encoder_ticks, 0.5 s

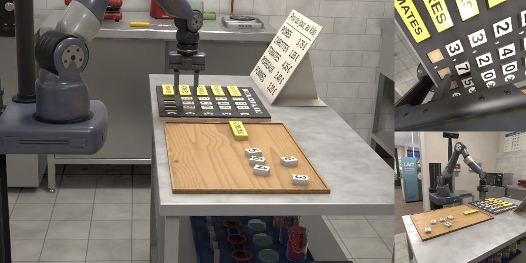R joints -36 38 93 1 48 -50, 413 255 66, 0 1 -100, 100 -9 0, 46. Torso joints 534. Base. Camera 267 -1739 594, 9 95 -31, 100 -8 4
1643,2481,3111,2054,2596,1483,46,534,0,0,2048

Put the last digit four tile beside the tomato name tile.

1834,2450,3169,2050,2568,1335,46,534,0,0,2048
